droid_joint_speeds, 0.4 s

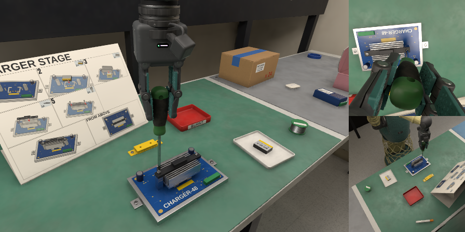R joints 152 9 44 87 -26 -78 52, 694 42 245, 0 1 -100, 14 99 1, 31. Torso joints 470. Base. Camera 341 162 440, 79 -34 -51, -38 -92 3

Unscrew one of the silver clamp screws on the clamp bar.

[0.26, -0.33, -0.48, 0.01, 0.55, 0.15, 1.70, 1.00, -0.001, 0.000, 0.000, 0.000]
